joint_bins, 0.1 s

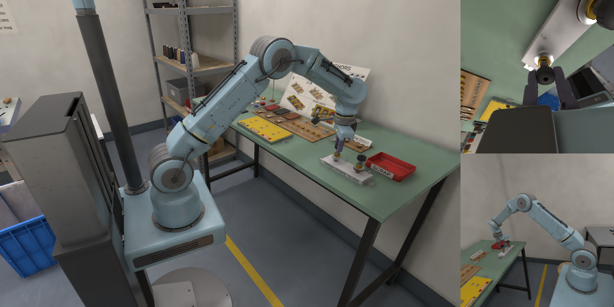R joints 1 43 1 78 -20 69 11, 662 -2 934, 0 0 -100, -49 -87 0, 24. Torso joints 483. Base. Camera 24 -607 1386, 29 81 -52, 93 -36 -3

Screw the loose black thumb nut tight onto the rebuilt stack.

122 129 116 127 137 129 166 64 128 128 128 128
